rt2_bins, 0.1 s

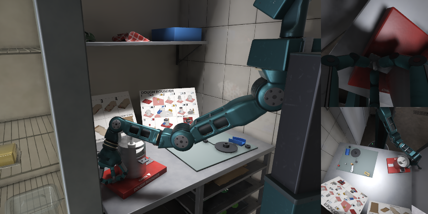R 318 522 37, 7 -11 -99, 52 -85 12, 23, tips 0 -20 136, 17 10 136, -17 10 136. Base. Camera -501 546 601, 92 -26 -29, -27 -96 -1

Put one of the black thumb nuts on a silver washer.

0 128 128 132 128 128 128 215 128 128 128 128 128 128 128 128 128 128 128 128
